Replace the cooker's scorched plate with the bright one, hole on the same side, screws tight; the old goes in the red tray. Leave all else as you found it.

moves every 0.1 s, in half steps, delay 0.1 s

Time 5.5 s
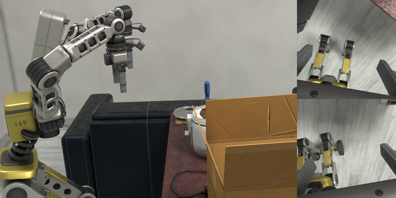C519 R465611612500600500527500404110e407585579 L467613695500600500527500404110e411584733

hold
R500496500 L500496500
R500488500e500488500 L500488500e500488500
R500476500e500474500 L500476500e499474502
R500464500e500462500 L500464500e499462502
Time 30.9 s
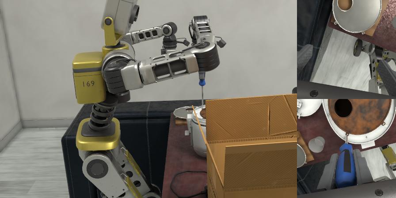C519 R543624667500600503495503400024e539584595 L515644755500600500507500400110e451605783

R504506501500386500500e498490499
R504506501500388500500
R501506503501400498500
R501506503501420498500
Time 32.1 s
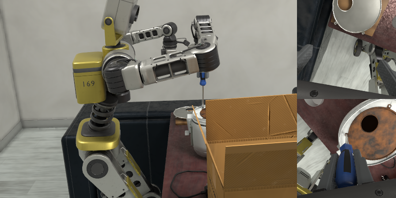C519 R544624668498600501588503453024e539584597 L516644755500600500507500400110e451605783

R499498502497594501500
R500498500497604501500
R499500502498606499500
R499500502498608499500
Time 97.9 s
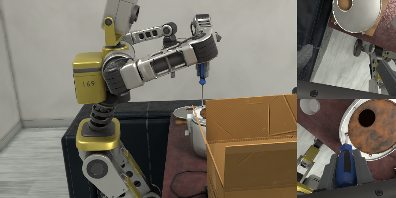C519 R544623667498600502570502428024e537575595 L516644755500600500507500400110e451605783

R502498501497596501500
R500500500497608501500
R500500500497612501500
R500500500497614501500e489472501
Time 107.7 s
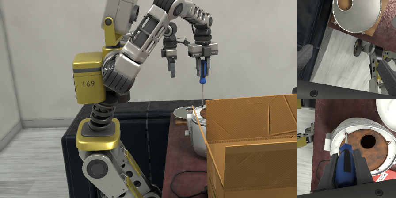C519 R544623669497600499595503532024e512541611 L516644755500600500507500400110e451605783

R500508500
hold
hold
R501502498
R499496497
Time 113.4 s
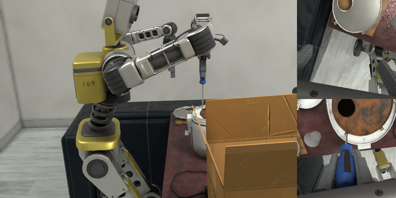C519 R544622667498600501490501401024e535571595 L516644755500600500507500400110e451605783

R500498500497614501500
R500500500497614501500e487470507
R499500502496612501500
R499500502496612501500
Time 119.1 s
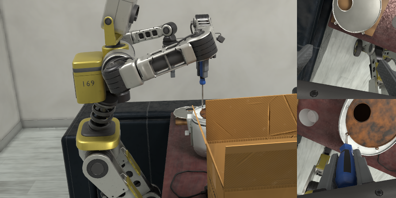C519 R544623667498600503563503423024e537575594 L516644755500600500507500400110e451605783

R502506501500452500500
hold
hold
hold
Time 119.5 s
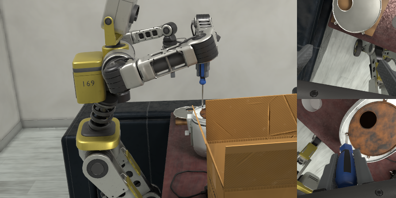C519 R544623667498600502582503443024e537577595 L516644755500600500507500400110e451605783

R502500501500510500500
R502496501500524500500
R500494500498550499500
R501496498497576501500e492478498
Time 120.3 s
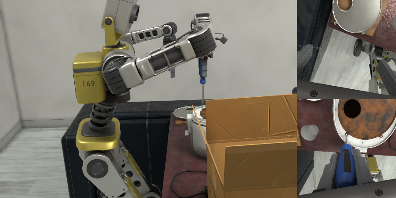C519 R544622667498600501511501401024e536572595 L516644755500600500507500400110e451605783

R500498500497614501500e489472503
R499500502497612501500
R499500502497612501500
R500500500497614501500e486472506
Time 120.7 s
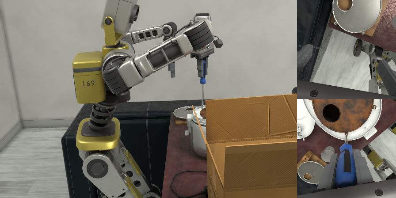C519 R544622668498600501433499426024e534567596 L516644755500600500507500400110e451605783

R502498501497614501500
R499498502497614501500
R499500502496614501500
R499500502496612499500e479468512
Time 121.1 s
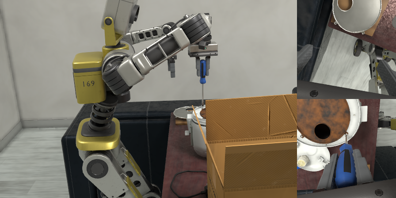C519 R544622668497600500400497501024e531561597 L516644755500600500507500400110e451605783

R499500502496612499500
R499500502496614499500
R502500501496614499500
R500500500496614499500e474466517
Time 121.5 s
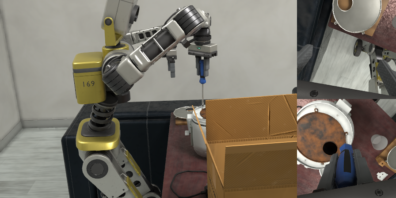C519 R544622668498600499435499576024e526555600 L516644755500600500507500400110e451605783

R499500502496612499500
R499498502498612499500
R499500502498614499500
R500500500496614499500e467470525
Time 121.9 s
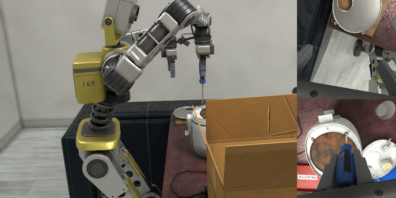C519 R544622668498600499513501599024e521548604 L516644755500600500507500400110e451605783

R500500500496612499500
R502498501496610499500
R500500500498600499500
R500502500498582499500e486490512
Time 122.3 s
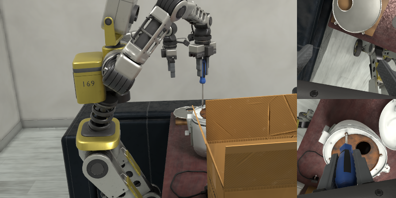C519 R544622669497600498582503558024e514543609 L516644755500600500507500400110e451605783

R500504500498548499500
R500504500
R500506500500502500500
R500508500
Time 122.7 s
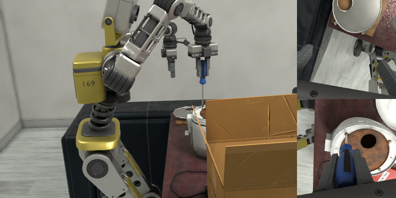C519 R544623669497600498595503531024e512541611 L516644755500600500507500400110e451605783

R500508500500500500500
hold
hold
R500508500500482500500
R498508499503466499500
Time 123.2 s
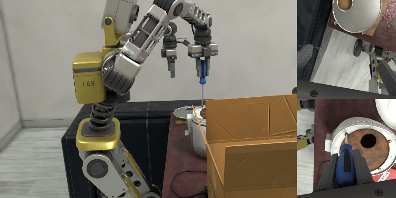C519 R544623669497600498595503532024e512541611 L516644755500600500507500400110e451605783

R494508494506474494500
R488508490509486490500
R490508493507474492500
R496508499501452498500
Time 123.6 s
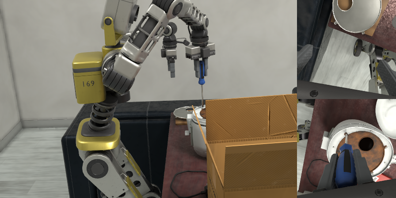C519 R543623667503600503588496547024e511540607 L515644755500600500507500400110e451605783

R506508506494436506500
R511508512489424509500
R506508508492410506500
R499508502499396502500
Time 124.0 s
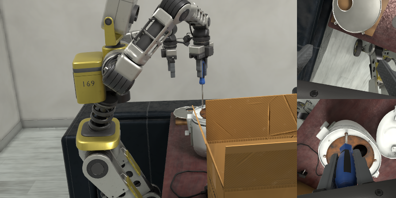C519 R544623669499600498555502583024e517544607 L516644755500600500507500400110e451605783

R497508497502390501500
R497508497502388501500
R496508499500388500500
R497508497500388500500
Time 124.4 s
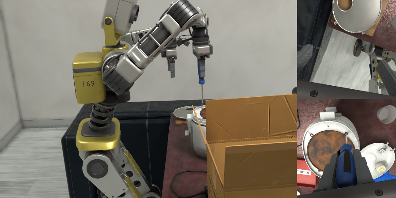C519 R543623669501600498480502598024e522550603 L516644755500600500507500400110e451605783

R497508497500388500500
R499508496500388500500e520528483
R499508496498388499500e519528485
R499508496498388499500e519530485
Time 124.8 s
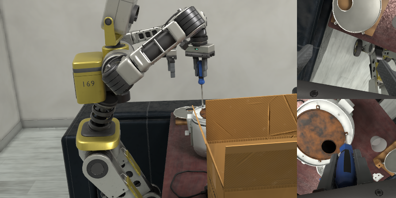C519 R543623668502600500415502553024e527556599 L516644755500600500507500400110e451605783

R501508496498386499500e519530485
R504508495498386499500e519532487
R504508495500388500500e517532486
R504508495500388500500
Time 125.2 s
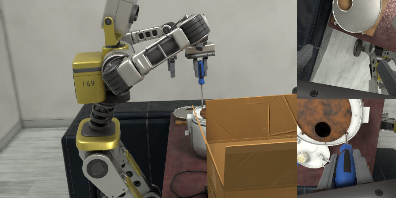C519 R542623668502600502403503475024e531561596 L516644755500600500507500400110e451605783

R503508497499388497500
R505508497499388497500
R505508497498388499500
R504508499500388500500e511526497
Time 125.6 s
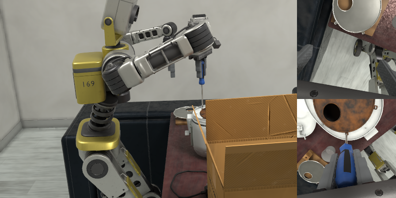C519 R543623667501600503460503408024e534569594 L516644755500600500507500400110e451605783

R504508499501388498500e509522499
R504508501501388498500
R506508502501388498500
R506508502501390498500
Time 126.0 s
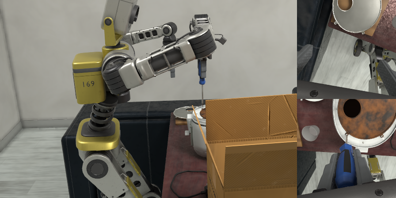C519 R544623667499600503529503404024e536573594 L516644755500600500507500400110e451605783

R503508503501402498500
R503508503501420498500
R501508503500452500500
R502508501500480500500
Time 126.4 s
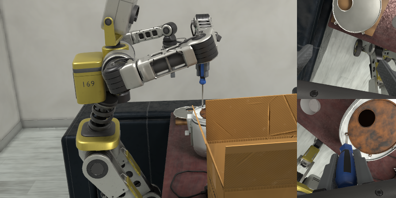C519 R544623667498600502580503440024e537577595 L516644755500600500507500400110e451605783

hold
hold
R502502501500510500500
R502496501500524500500e496486499
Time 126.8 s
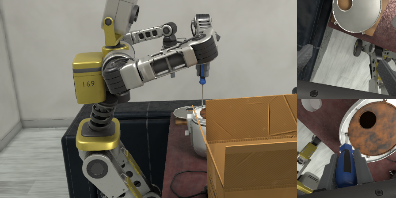C519 R544623667498600502581503441024e537577595 L516644755500600500507500400110e451605783

R500494500500550500500
R501496498498576499500
R500500500497596501500
R500500500499608504500
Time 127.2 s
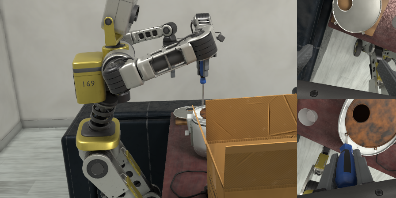C519 R544622667498600502541502409024e536574595 L516644755500600500507500400110e451605783

R500498500497612501500e490474499
R502498501497614501500
R499500502497614501500
R500500500497614501500
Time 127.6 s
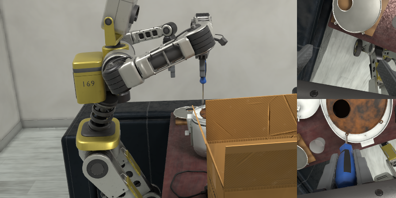C519 R544622668498600501459501409024e534569595 L516644755500600500507500400110e451605783

R500500500497612501500e486470504
R499500502497614501500
R499500502497614501500
R499498502497614501500
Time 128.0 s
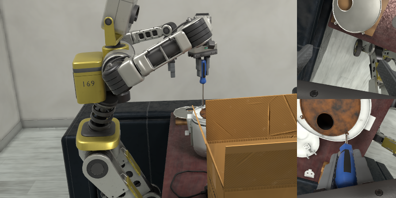C519 R544622668498600501405498470024e532563597 L516644755500600500507500400110e451605783

R500498500496612501500e482470511
R500500500496612501500
R499500502496614499500
R499500502496614499500
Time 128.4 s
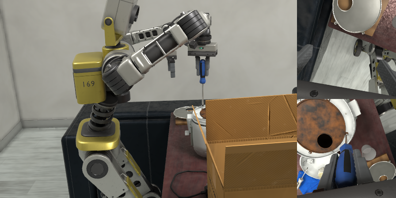C519 R544622668498600500409498542024e529558598 L516644755500600500507500400110e451605783

R499500502496614499500e476468516
R499500502498614499500
R499498502498612499500
R500500500496612499500e473468521
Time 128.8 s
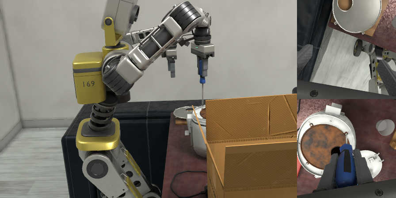C519 R544622668498600499472500596024e524552601 L516644755500600500507500400110e451605783

R502500501496614499500
R501500503496614499500
R500500500496612499500
R500498500498610499500
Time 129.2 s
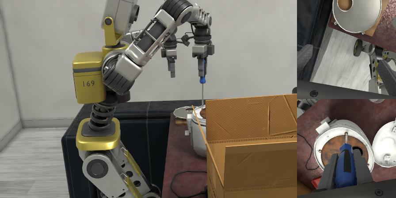C519 R544622669498600498553503585024e518546606 L516644755500600500507500400110e451605783

R500500500498600499500e466476527
R500502500498582499500
R500502500498548499500
R500504500
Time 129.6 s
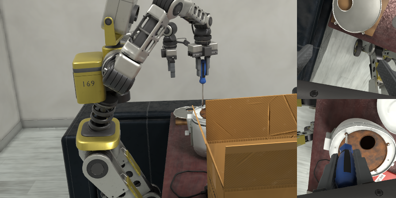C519 R544622669497600499594503534024e512541611 L516644755500600500507500400110e451605783

R500508500500502500500
R500510500
hold
hold
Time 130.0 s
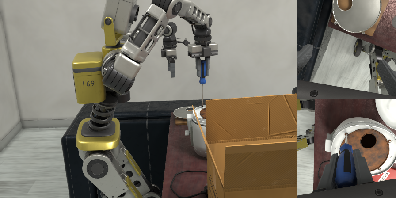C519 R544623669497600499595503530024e511541612 L515644755500600500507500400110e451605783

R500508500500474500500
R498508499503452499500
R494508494506464494500
R488510490509484490500
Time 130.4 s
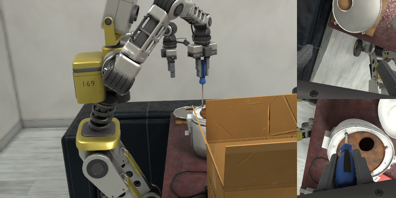C519 R544623668499600500587500550024e512541609 L516644755500600500507500400110e451605783

R490510493507480492500
R496510499501464498500
R506508506494446506500
R511508512489430509500
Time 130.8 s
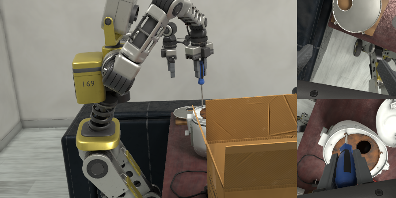C519 R542623667502600502576497565024e511540606 L515644755500600500507500400110e451605783

R506510508492410506500
R499508502499396502500
R497508497502390501500
R497508497502388501500
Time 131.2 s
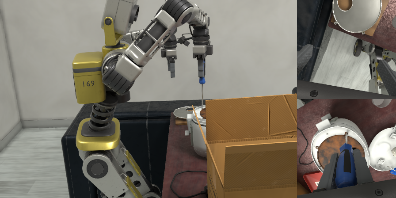C519 R543623669500600498510502599024e520548605 L516644755500600500507500400110e451605783

R497508497500386500500e524526478
R497508497500386500500e522526482
R499508497500388500500e524528482
R499508496500388500500e524530482
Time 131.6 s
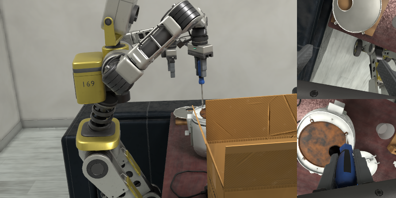C519 R543623668502600499443502582024e523551601 L515644755500600500507500400110e451605783

R499508496500388500500
R499508496498388499500
R501508496498388499500
R501508496500388500500
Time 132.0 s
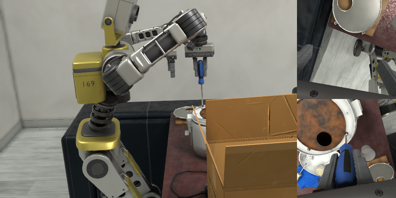C519 R542623668503600500401503516024e528557598 L516644755500600500507500400110e451605783

R504508495500388500500e517530486
R503508497500386500500e514528488
R503508497499388497500e516530490
R505508497499390497500e515530492
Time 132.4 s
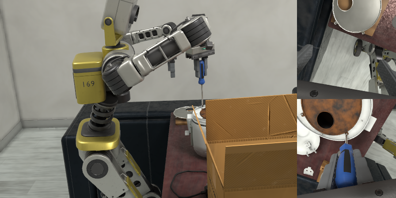C519 R543623667502600503427503431024e532565594 L515644755500600500507500400110e451605783

R505508497500390500500e514530494
R507508498500388500500
R504508499499388497500
R506508500499390497500
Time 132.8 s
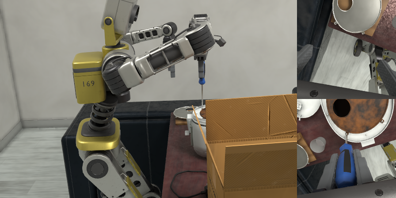C519 R543623667500600503490503401024e534569594 L516644755500600500507500400110e451605783

R506508500499390497500
R506508500501392498500e508520502
R504508501501402498500
R504508501501420498500
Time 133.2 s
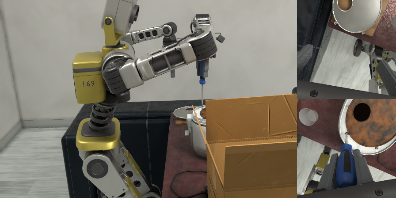C519 R544623667498600503563504423024e536574594 L516644755500600500507500400110e451605783

R504508501501452498500
hold
hold
hold
